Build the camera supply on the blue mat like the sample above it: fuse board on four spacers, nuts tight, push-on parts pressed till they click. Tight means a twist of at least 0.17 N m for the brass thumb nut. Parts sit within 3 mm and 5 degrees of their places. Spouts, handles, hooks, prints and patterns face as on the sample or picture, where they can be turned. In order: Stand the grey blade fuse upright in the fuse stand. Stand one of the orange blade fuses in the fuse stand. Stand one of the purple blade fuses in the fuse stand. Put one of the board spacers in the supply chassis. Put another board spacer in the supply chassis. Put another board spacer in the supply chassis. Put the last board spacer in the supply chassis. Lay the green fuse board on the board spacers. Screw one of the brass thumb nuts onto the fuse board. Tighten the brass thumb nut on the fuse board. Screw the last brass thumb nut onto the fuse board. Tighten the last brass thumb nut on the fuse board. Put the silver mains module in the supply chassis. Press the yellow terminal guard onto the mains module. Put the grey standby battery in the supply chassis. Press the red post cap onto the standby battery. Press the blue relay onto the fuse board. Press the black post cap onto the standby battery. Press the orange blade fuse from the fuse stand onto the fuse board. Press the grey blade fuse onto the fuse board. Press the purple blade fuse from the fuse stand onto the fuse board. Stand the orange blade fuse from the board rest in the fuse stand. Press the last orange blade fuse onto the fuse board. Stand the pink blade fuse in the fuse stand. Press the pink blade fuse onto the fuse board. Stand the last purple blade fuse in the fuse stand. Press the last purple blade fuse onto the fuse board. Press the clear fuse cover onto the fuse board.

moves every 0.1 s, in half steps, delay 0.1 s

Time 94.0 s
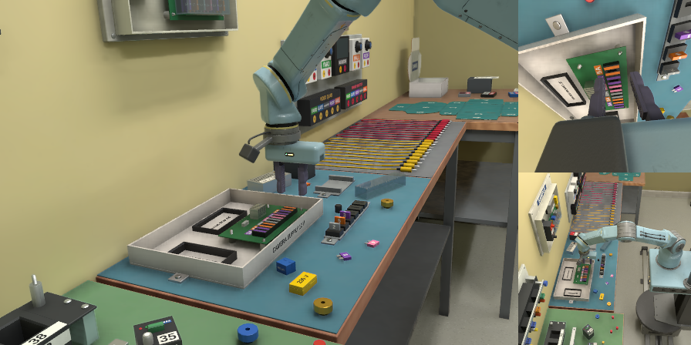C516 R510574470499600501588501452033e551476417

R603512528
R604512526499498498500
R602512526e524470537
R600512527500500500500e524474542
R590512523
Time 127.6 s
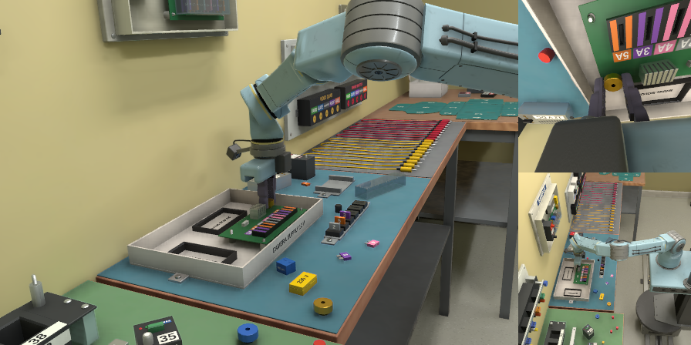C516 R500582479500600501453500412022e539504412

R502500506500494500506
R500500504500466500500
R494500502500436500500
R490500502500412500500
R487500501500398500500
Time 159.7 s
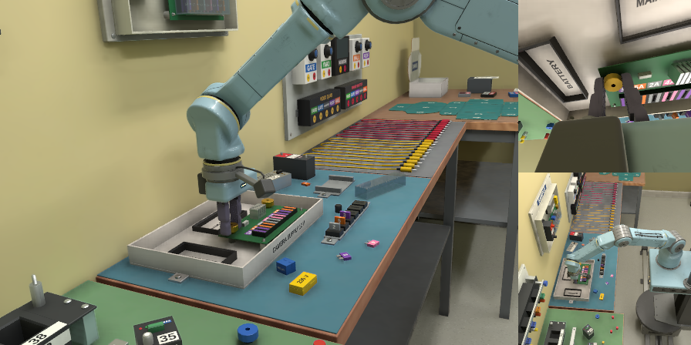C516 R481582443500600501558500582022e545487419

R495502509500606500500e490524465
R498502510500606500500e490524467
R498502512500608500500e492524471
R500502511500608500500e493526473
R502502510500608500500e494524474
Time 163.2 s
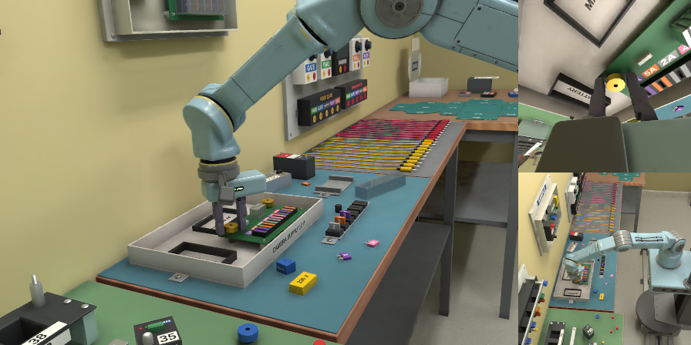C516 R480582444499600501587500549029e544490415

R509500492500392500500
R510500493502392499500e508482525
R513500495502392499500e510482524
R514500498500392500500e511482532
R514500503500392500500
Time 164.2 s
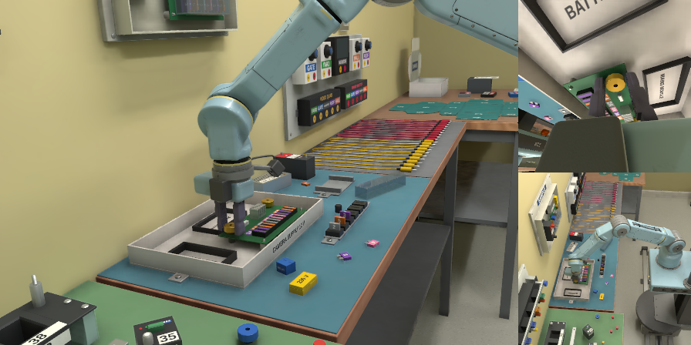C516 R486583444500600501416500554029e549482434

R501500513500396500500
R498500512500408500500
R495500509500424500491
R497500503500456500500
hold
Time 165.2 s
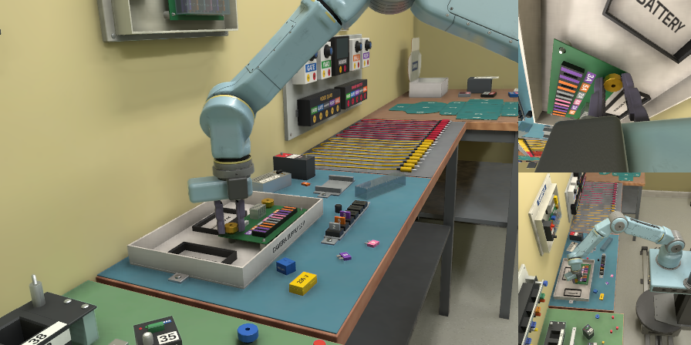C516 R486583446500600501401500487022e551483444

R498500490500600500500e492496456
R496500491500606500500e491500458
R494500492500608500500
R492500492500608500500
R491500495500608500500
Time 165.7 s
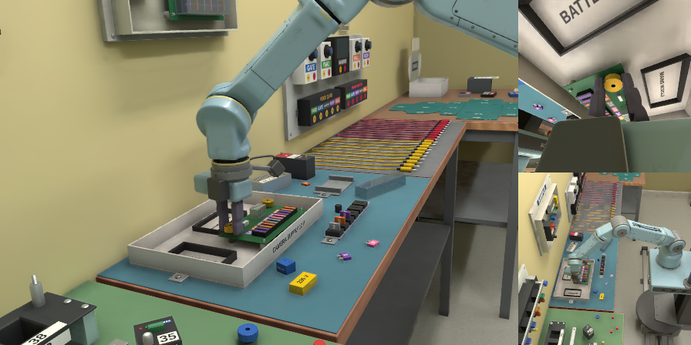C516 R485583444500600501433499574022e549482433

R490500496500608500500
R488500498500608500500
R489500500500606500500
R490500502500608500500
R491500504500608500500
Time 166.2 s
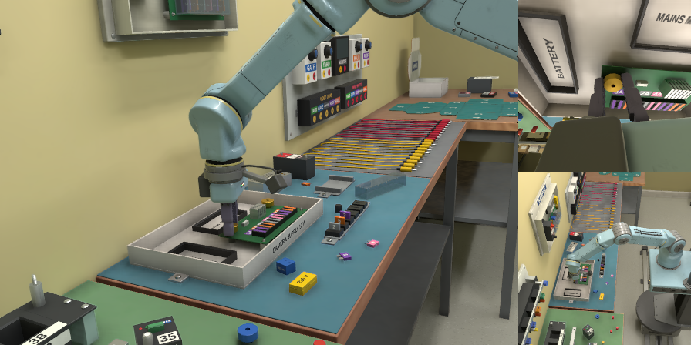C516 R482583443500600501528499596022e546485423

R492500506500608500500
R492500508500608500500e490524465
R495500509500608500500e490524465
R498500510500608500500e491524469
R498500510500608500500e493524473
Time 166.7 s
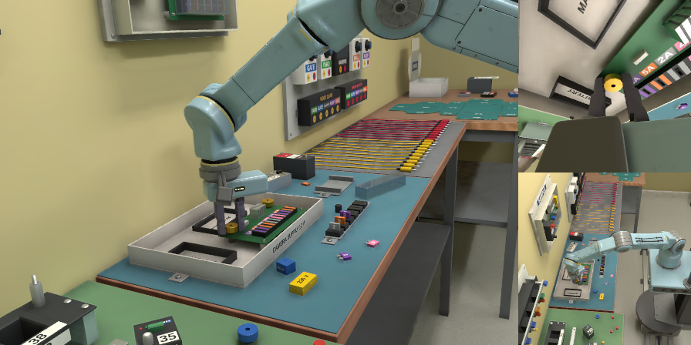C516 R480583445500600501597500525022e544491414

R500500511498608501500e493524473
R502500510498608501500e493524473
R506500508500608500500e494522474
R506500508500606500500e495522474
R507500506500606500500
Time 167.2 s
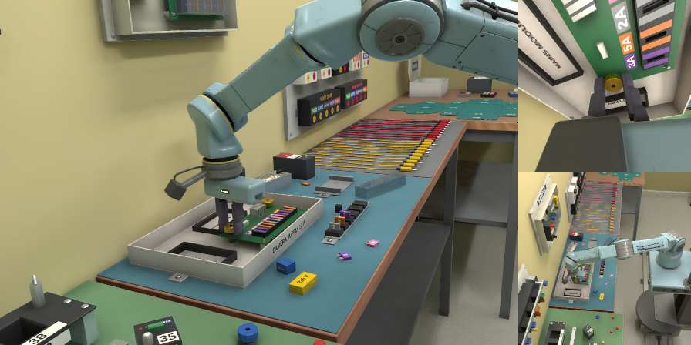C516 R481582448500600501571501430022e542497406

R509500505500608500500
R510500502500610500500
R509500501500606500500
R508500499500594500500
R506500498500576500500
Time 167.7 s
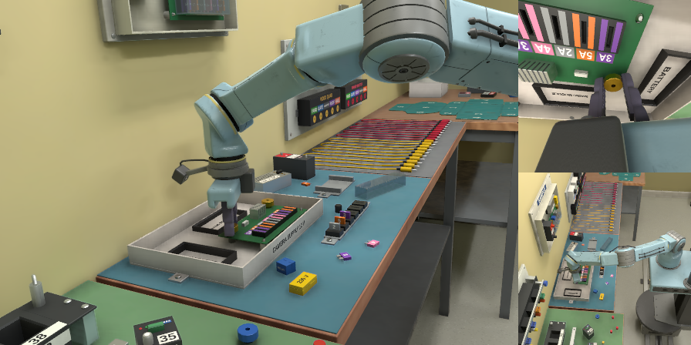C516 R483582448500600501480501402022e541504398

R504500498500546500500
hold
hold
R501500502500498500510
R500500504500494500507
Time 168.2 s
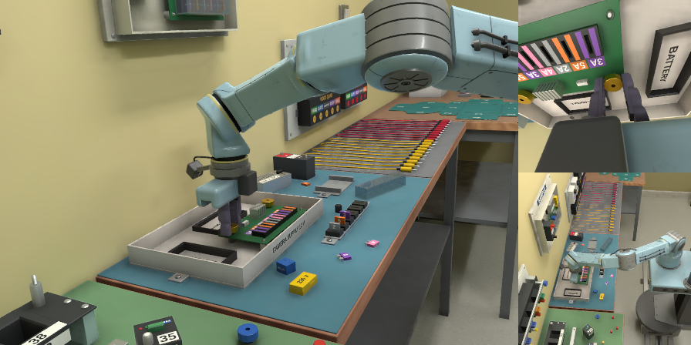C516 R484582448500600501453501412022e541506395

R498500505500468500500
R495500504500436500500e499488518
R491500504500412500500
R488502503500400500500
R487500499500394500500
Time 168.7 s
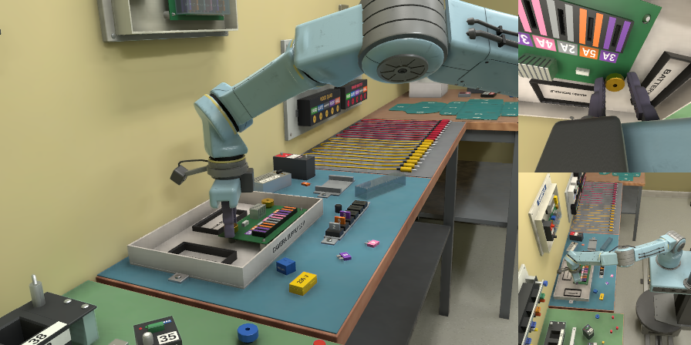C516 R482582449500600501504501400030e541504399

R489500494500392500500
R490500491500390500500
R492500491500392500500
R493500490500394500500
R495498487500392500500
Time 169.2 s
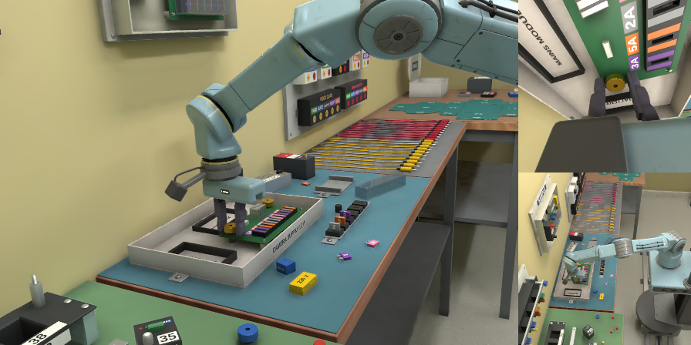C516 R480583447500600500587501452030e542497408

R497498488502392499500e504482520
R499500487502392499500e506482519
R503502486500392500500e507480521
R506500489500394500500
R509498490500392500500
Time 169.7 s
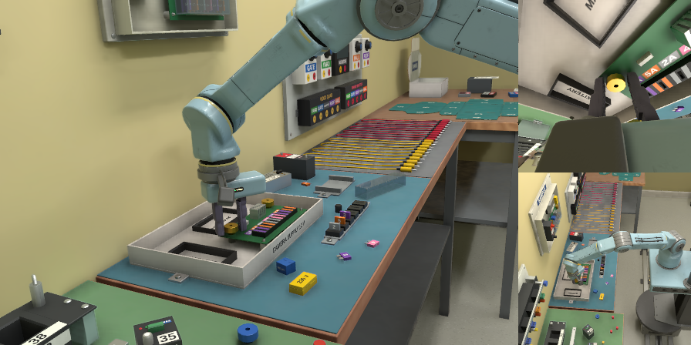C516 R479583444500600501587500550030e543491414

R511500491500394500500
R512500493500394500500
R513500495500392500500
R513500501500392500500
R512500503500392500500
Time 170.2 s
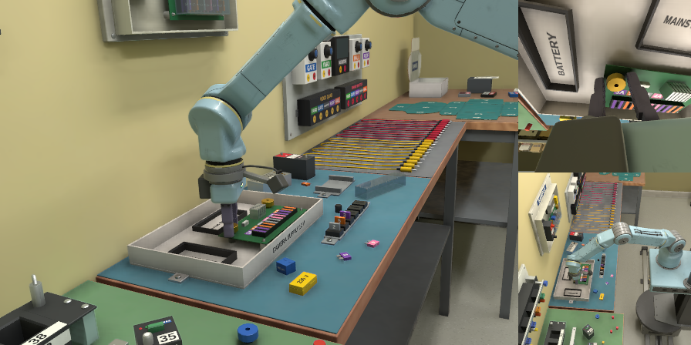C516 R483583442500600500502500600030e546485423

R512500503500392500500
R511500506500392500500
R510500509500394500500
R509500511500394500500
R505500513500392500500e510498535
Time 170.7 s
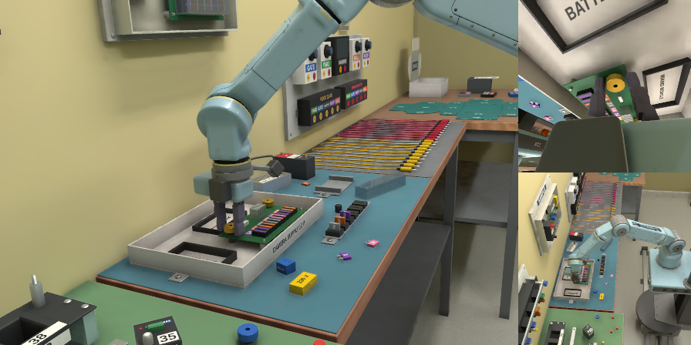C516 R486583444500600500416500554030e549482434

R503500512500394500500
R498500510500406500500
R495500509500424500490
R495500504498456501500
hold
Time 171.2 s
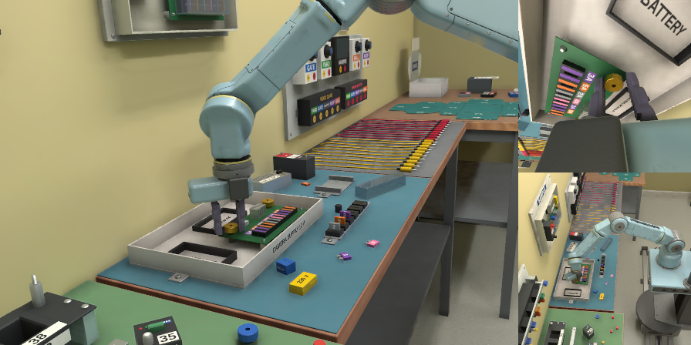C516 R486583446500600501404501472024e551483443

hold
R500500500500506500500
R501500497500532500496
R500500494500564500500
R499500492500588500500
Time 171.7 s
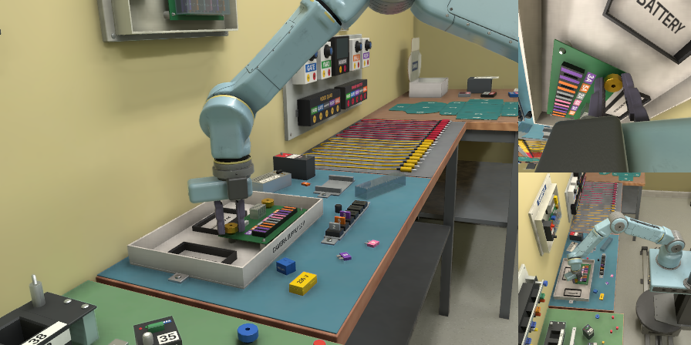C516 R486583446500600500401500486022e551483444

R498500490500602500500
R496500491502606499500
R494500492502608499500
R493500494500608500500
R491500495500608500500
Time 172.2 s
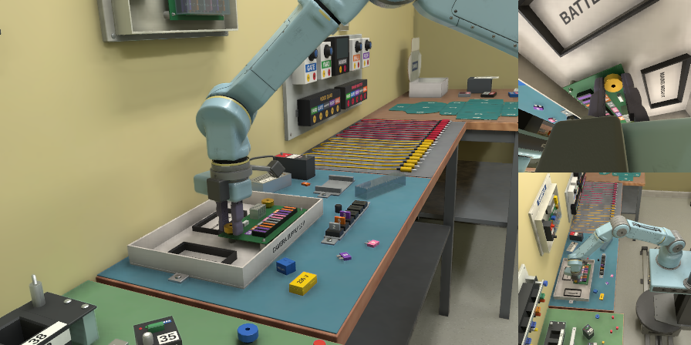C516 R485583444500600500433500574022e549482434

R490500498500608500500
R490500498500608500500e488514455
R489500500499606498500e488518455
R490500502499608498500
R491500504500608500500
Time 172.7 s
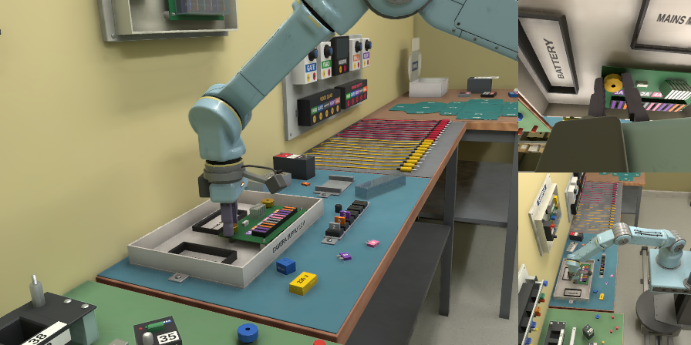C516 R482583443500600500529500596022e546485422

R492500506500606500500
R494500507500606500500
R495500509500608500500
R498500510500608500500
R499500509500604500500
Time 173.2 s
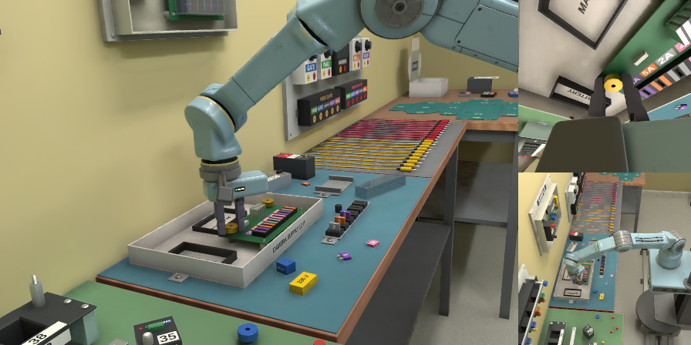C516 R480583445500600501597500526022e544490414

R500500500500496500500
R501500497
hold
hold
hold
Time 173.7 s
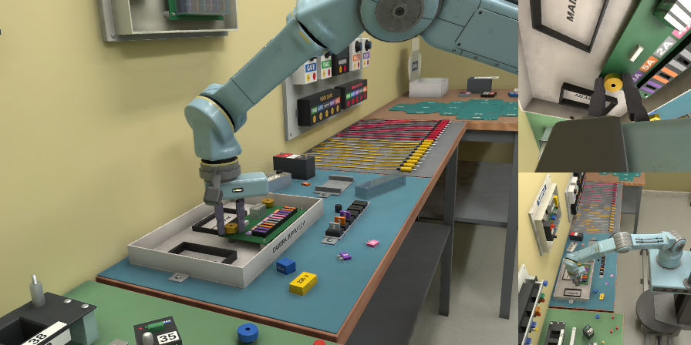C516 R480583445500600501598500517023e543491413

R499500503500504500500
R500500504500510500500
hold
hold
R500500504500518500500
R500500504500530500500
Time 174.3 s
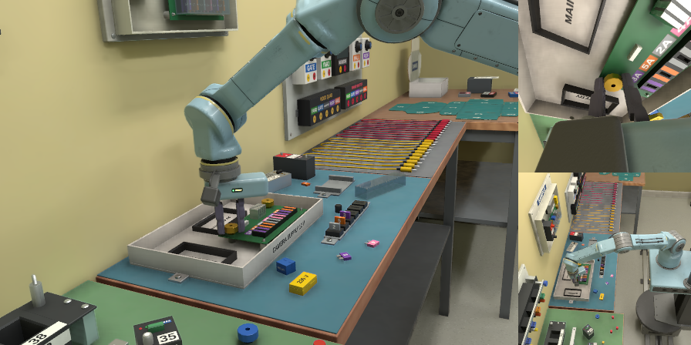C516 R480583445500600501599500514022e543492413

R502500504500522500500
R501500502500510500500
hold
hold
R502500499500502500510
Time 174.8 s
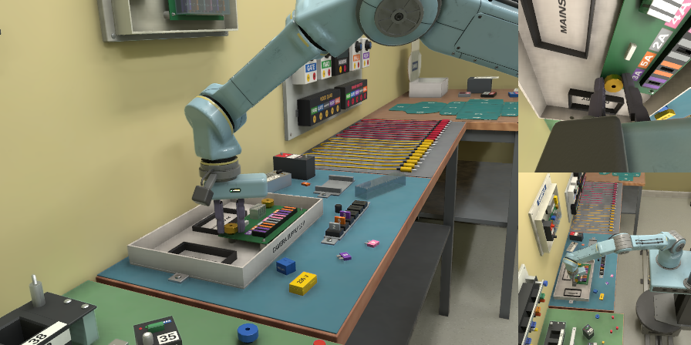C516 R480583446500600501600500499023e543492412

hold
hold
hold
R502500499
hold
hold
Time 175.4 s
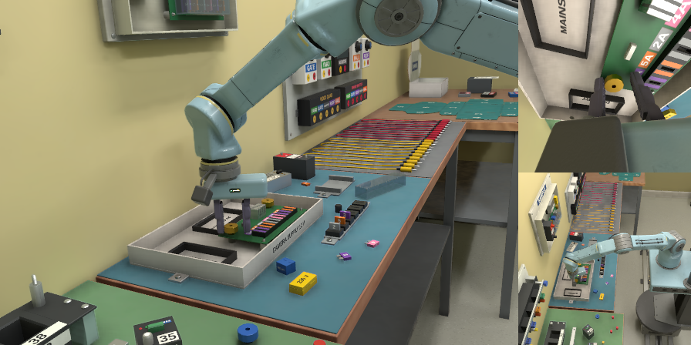C516 R480583446499600501600501498033e543492412

R497498499
R496494500
R497486499
R501476502500496500500
R504470509502486499500
R506468519502476499524
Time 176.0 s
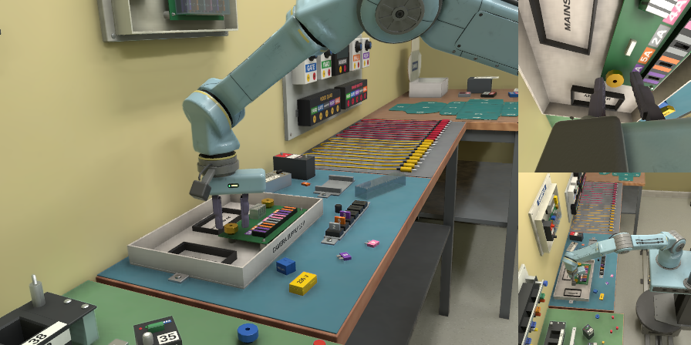C516 R479580446500600501600500500033e544491412

R509476527502470499500
R513484536502464499500
R514490539502462499500
R516494539502462499500
R516498539502462499500
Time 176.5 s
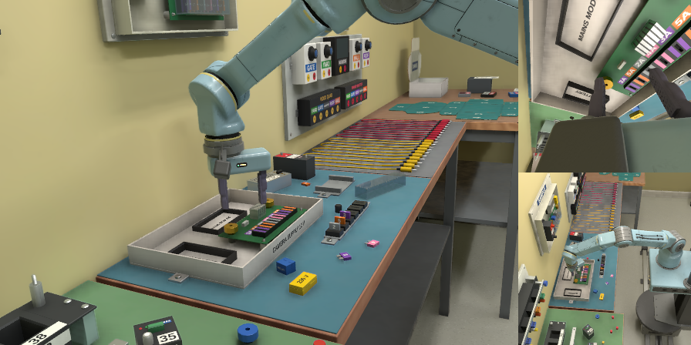C516 R482574454500600502596499529057e546485418

R514500539502462499500
R514500539502464499500
R516500537502464499500
R516502539502462499500
R515502541502462499500
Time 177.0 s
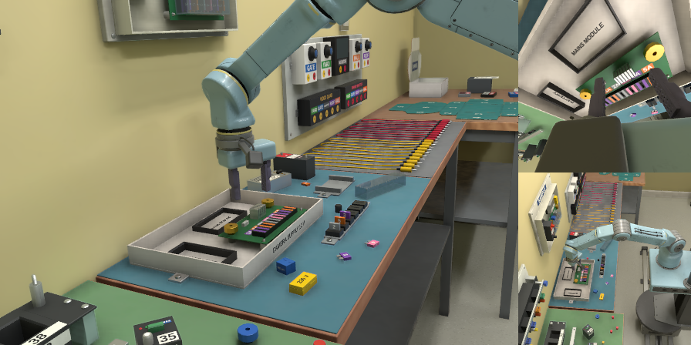C516 R486574465500600504580498561057e548482427

R514502539501464497500e505498528
R514500539502464499500e506496526
R514502538502462499500
R516500539502462499500
R516500539502464499500
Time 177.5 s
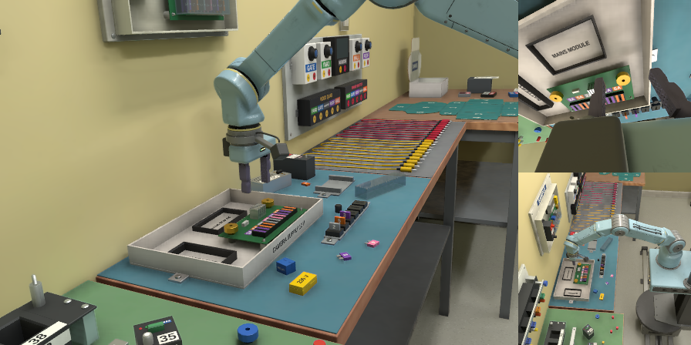C516 R491574475500600505553496585057e550481436

R514500539502464499500
R514502538502464499500
R514502539502462499500
R516502539502462499500
R514502539502464499500
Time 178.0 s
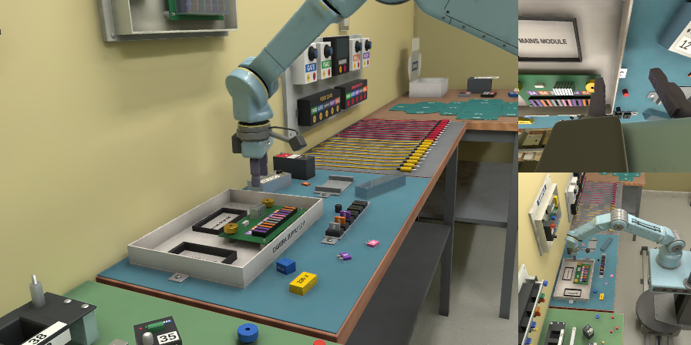C516 R495575486499600506520494598057e553480445

R514502539502464499500
R514500539500464500500
R516500539500462500500
R516502539502462499500
R514502539502464499500
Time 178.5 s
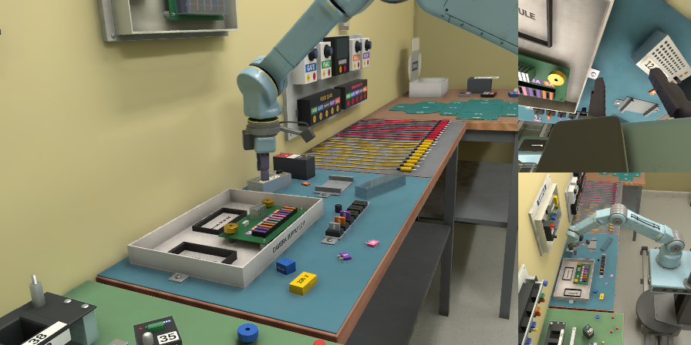C516 R499575497497600506484493598057e557479456

R514502539502464499500
R516502539502462499500
R516500539503462501500
R514500539503464501500
R514502539502464499500
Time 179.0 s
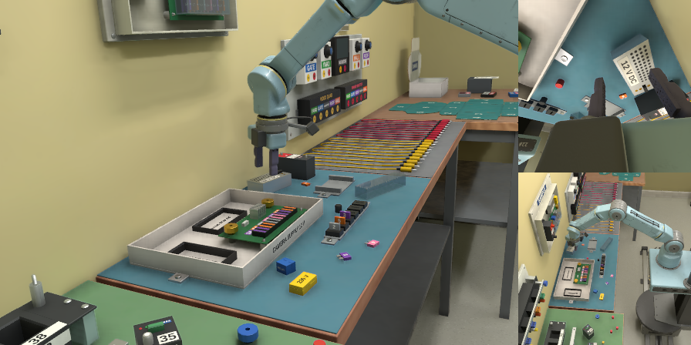C516 R503575508495600507450492586057e562480465

R512506534502468499500
R512508528500472500500
R508508518500480500500
R505508511502488499500
R502506504
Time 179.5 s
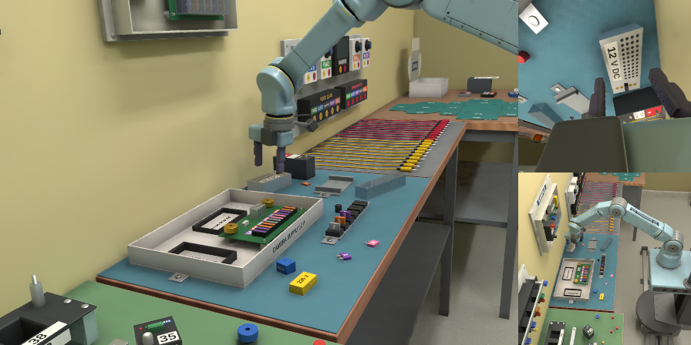C516 R506577516494600506428491569057e566482473

hold
hold
hold
R498518501
R498534501498500501500
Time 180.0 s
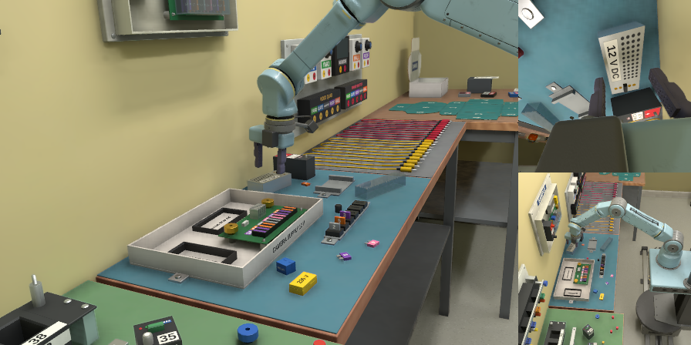C516 R507578517494600507427491567057e566483473

R498538501
R498528501
R501518497497500497500
R505508496494500492500
R508500494492500492500
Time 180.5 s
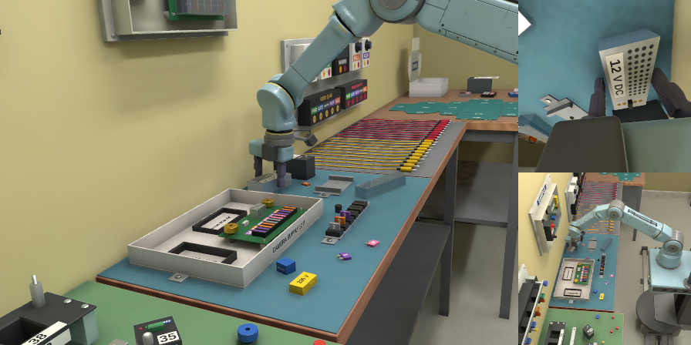C516 R507586516496600504426494567057e564488476

R508500492492500492500
hold
R502500499
hold
R500498500500500500460
R500500500500500500460
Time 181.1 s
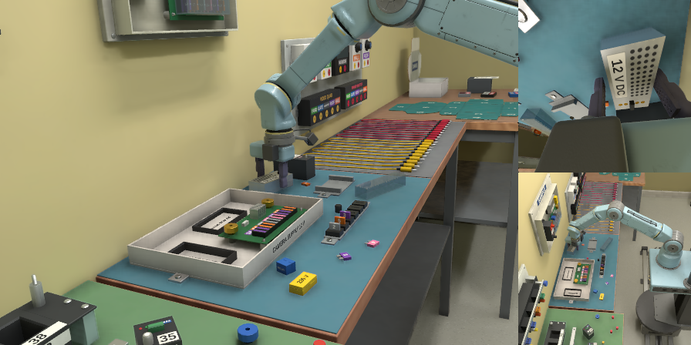C516 R508586515500600501426500568057e563489476

R500500500500500500460
R500500500500500500460
R500500500500500500490
R500500500500500500490
R500500500500500500490
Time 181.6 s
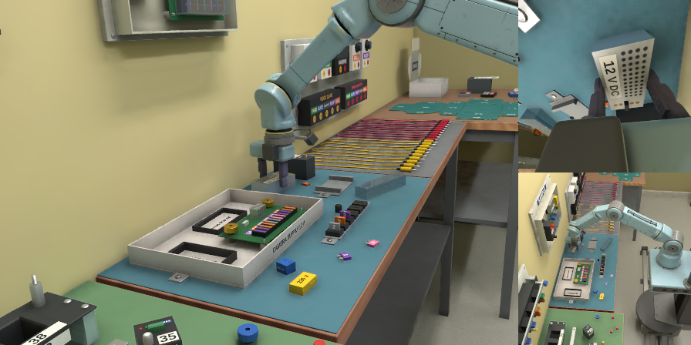C516 R508586515500600501426500568049e563489476

hold
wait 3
R500490500
R500478500
R500464500
R499456498
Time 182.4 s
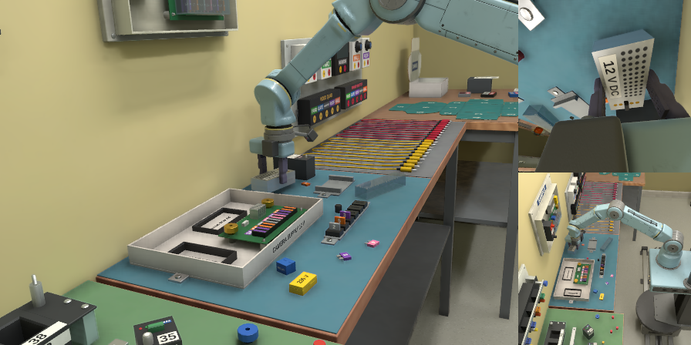C516 R508582515500600501426500568049e564488476

R492452486500498500500
R482456468500494500500
R469470442500492500500
R458486420500488500500
R454500411500486500500
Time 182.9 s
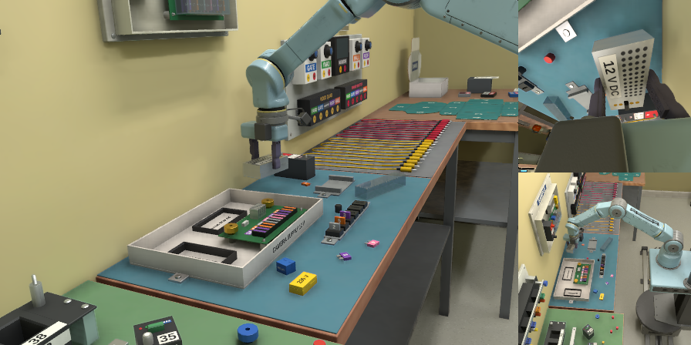C516 R503572506500600500423500564049e564481470

R455506413500488500500
R452508412500488500500e467506449
R452508412500488500500
R451508410500488500500
R455512415500488500500
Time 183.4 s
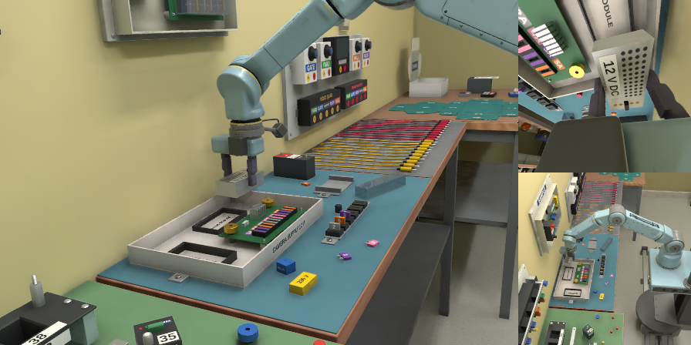C516 R490574482500600501416500554049e556482457

R463520427500488500500
R470524443500490500500
R482522467
R492520486
R498510494
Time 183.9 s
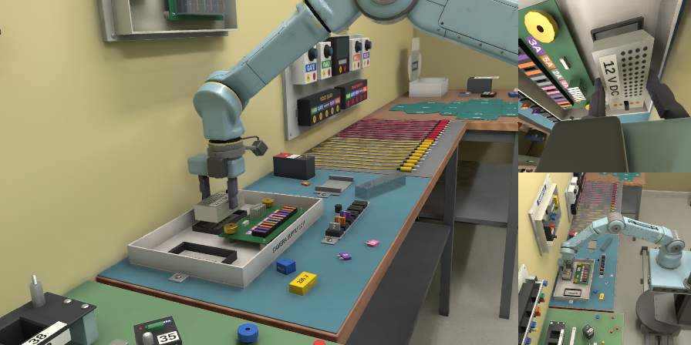C516 R482580466501600501412500547049e550487448

hold
R500498500501498502500
hold
R501500502500500500500
hold
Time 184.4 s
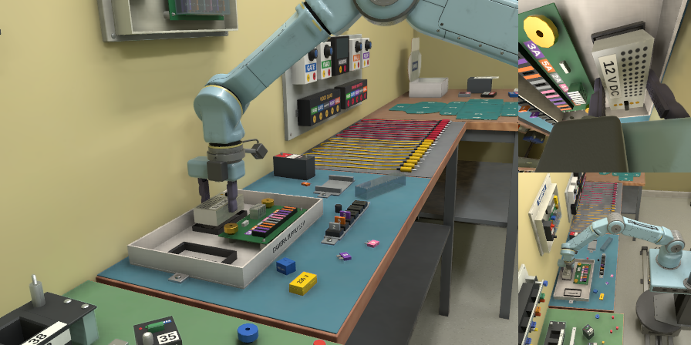C516 R481581466500600501412500547049e549488448

hold
R500502500
R500504500
R500508500
R500510500
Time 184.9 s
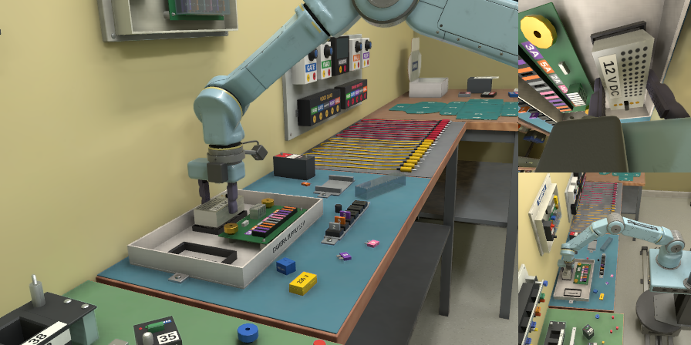C516 R481582466500600501412500547049e549488448

R500510500
R500510500
R500510500501500502500
R500506500
hold
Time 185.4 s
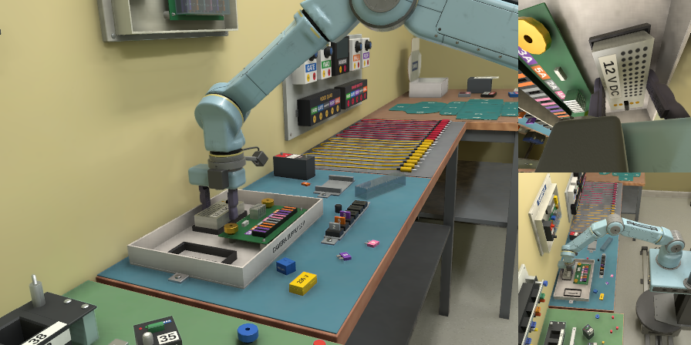C516 R481585466500600501412499547049e548490449

hold
R500502500500500500510
R500502500500500500507
hold
hold
hold
